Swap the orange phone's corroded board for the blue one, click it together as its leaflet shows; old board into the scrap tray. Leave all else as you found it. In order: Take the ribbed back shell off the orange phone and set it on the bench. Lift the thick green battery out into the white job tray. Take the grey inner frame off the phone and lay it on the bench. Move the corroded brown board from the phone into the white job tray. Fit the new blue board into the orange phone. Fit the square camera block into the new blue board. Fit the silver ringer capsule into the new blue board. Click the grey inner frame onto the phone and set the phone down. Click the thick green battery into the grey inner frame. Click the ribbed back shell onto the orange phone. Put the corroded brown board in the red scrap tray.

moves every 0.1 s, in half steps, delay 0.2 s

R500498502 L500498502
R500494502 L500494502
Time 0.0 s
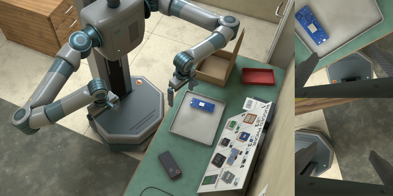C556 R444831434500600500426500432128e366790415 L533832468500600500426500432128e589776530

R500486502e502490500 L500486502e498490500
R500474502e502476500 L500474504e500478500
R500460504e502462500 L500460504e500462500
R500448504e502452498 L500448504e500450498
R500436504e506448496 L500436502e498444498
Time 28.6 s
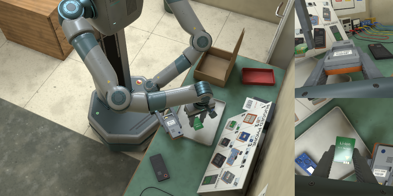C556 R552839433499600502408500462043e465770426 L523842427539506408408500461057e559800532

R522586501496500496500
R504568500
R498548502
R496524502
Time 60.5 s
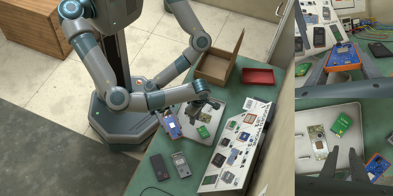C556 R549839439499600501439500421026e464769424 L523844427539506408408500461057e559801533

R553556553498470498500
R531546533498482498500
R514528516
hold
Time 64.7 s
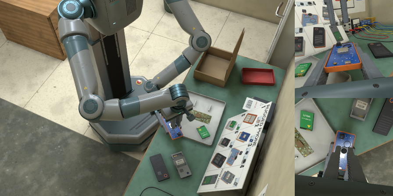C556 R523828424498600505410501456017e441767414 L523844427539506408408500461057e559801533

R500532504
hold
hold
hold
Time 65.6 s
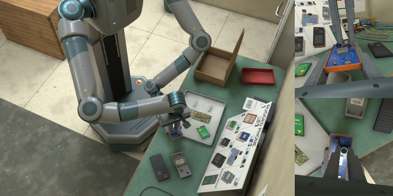C556 R522838424498600505408500462017e438773415 L523844427539506408408500461057e559801533

R500508504
R500506504
hold
hold
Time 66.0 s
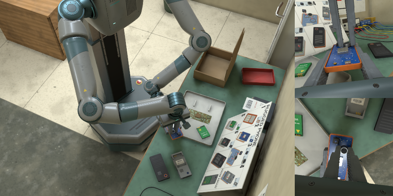C556 R521840424498600505408500461017e438774416 L523844427539506408408500461057e559801533

R500500502500500500510
R500500502500500500508
hold
hold
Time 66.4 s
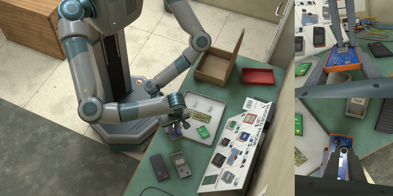C556 R521840424498600505408500461027e438774416 L523844427539506408408500461057e559801533

R500494504
R500470502
R502444496
R507432472498502498500
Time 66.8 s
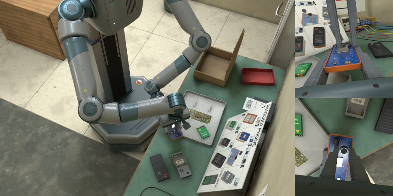C556 R521840424498600505408500461025e438774416 L523844427539506408408500461057e559801533

R513444444496504498500
R520480415496506498500
R527514395496506500540
R529542387496504500500
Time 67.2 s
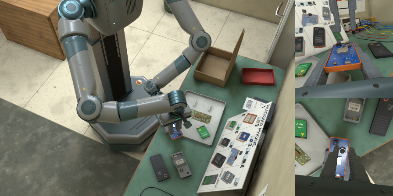C556 R523830418499600504407500463025e438769414 L523844427539506408408500461057e559801533

R527556385494504500500
R525570397494504498500
R520582415494506498500
R513586446
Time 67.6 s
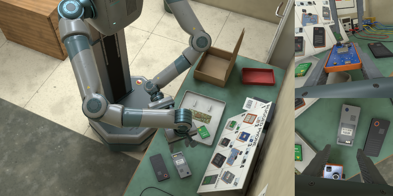C556 R528837399499600503406500465065e444767415 L523844427539506408408500461057e559801533

R507578474494502498500
R500552494
hold
hold
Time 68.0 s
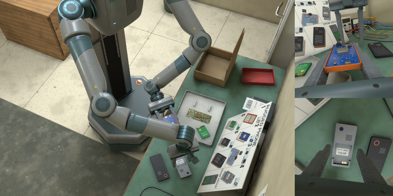C556 R530851389500600501405500467065e451770418 L523844427539506408408500461057e559801533

hold
hold
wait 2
R500498504
hold
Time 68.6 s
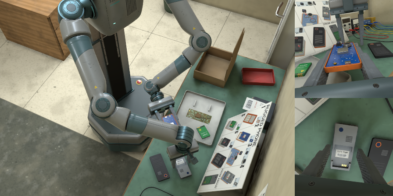C556 R530854390500600500406500467065e451772419 L523844427539506408408500461057e559801533

hold
R502512504
R502524504502500500500
R502526506
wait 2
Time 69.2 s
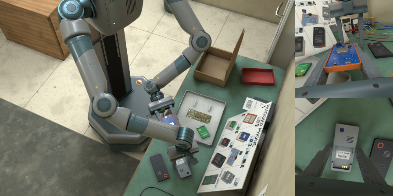C556 R530856390500600500406500467065e451773420 L523844427539506408408500461057e559801533

hold
hold
R500496502498500500460
R500496502498500500460
R500496502500500500460
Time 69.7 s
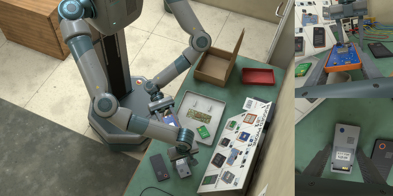C556 R530857390500600501406500467065e452774420 L523844427539506408408500461057e559801533

R498498502500500500490
R500482502500500500490
R500452504500500500490e500488494
R500416504
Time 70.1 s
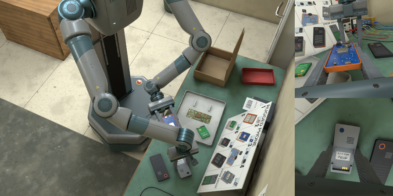C556 R530857390500600501406500467052e452774420 L523844427539506408408500461057e559801533

R498388504502498500500
R493380522504496502500
R489388554
R482414592504494502500
